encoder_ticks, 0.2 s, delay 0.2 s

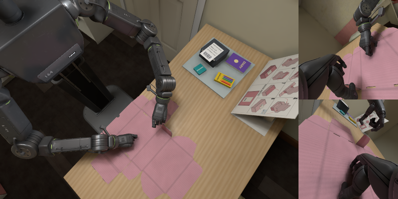R joints 22 28 -53 94 41 -49 -10, 446 -46 781, 0 1 -100, 57 82 1, 28, tips 13 11 90, 13 67 91, 5 37 62, -8 34 55, -18 33 50. L joints 27 39 -41 94 75 -49 -41, 508 117 877, 12 -20 -97, -43 87 -23, 29, tips 13 -10 91, 13 -68 91, 5 -37 62, -8 -34 56, -18 -33 50. Torso joints 793. Base. Camera 656 -3 1669, -30 21 -93, 73 67 -8
2304,2369,1443,3115,2514,1487,1934,28,13,11,90,13,67,91,5,37,62,-8,34,55,-18,33,50,2352,2487,1584,3121,2903,1491,1582,29,13,-10,91,13,-68,91,5,-37,62,-8,-34,56,-18,-33,50,793,0,0,2048

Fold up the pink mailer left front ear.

2300,2362,1439,3097,2512,1498,1929,31,16,11,90,12,72,93,5,37,62,-8,34,55,-18,33,50,2218,2643,1607,3261,2987,1492,1487,30,13,-10,91,13,-68,91,5,-37,62,-9,-34,56,-18,-33,50,792,0,0,2048
